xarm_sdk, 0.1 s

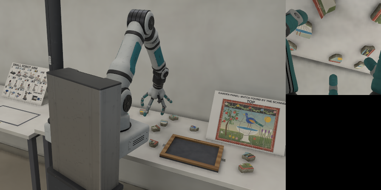R 602 161 151, 18 23 -96, 14 96 26, 123, tips 0 -72 147, 113 -37 129, 40 55 147, -40 55 147, -113 -37 129. Base. Camera -648 -639 746, 77 55 -33, 59 -80 5
arm.set_servo_cartesian([602.1, 161.3, 150.8, 165.0, 8.1, 169.6])
arm.set_gripper_position(661)
arm.move_thumb(0.0, -71.7, 147.0)
arm.move_index(112.9, -36.8, 129.1)
arm.move_middle(40.3, 55.1, 147.0)
arm.move_ring(-40.3, 55.1, 147.0)
arm.move_little(-112.9, -36.8, 129.1)
base.move(0.0, 0.0, 0.0)

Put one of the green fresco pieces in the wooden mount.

arm.set_servo_cartesian([591.9, 172.8, 142.6, 165.7, 6.0, 165.7])
arm.set_gripper_position(570)
arm.move_thumb(0.0, -65.2, 147.0)
arm.move_index(113.0, -36.9, 129.2)
arm.move_middle(33.8, 46.1, 147.0)
arm.move_ring(-33.4, 46.1, 147.0)
arm.move_little(-113.0, -36.9, 129.2)
